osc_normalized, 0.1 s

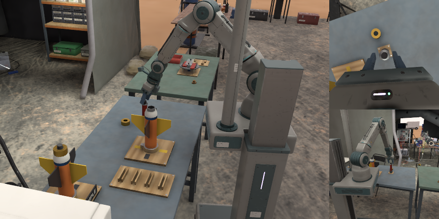R 282 533 917, 14 33 -93, 92 -39 0, 49. Base. Camera -1269 368 1685, 88 3 -47, 5 -100 3

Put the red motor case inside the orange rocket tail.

[-0.001, 0.001, -0.009, 0.000, 0.000, 0.000, 0.11, 0.000, 0.000, 0.000]
